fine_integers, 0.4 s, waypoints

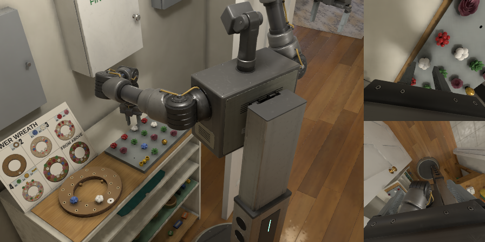R 30 -373 1486, 2 11 -99, -100 -7 -3, 110. L 589 218 918, 0 0 -100, -73 -68 0, 43. Base. Camera -736 764 2031, 67 -42 -62, -55 -83 -3
2964,-37261,148610,-22298,20803,909,11000,58894,21762,91814,-28764,12567,10,4294,0,0,0

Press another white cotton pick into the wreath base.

2963,-37218,148620,-22297,20804,909,11000,58866,21804,88630,-28765,12550,15,4294,-5,0,2
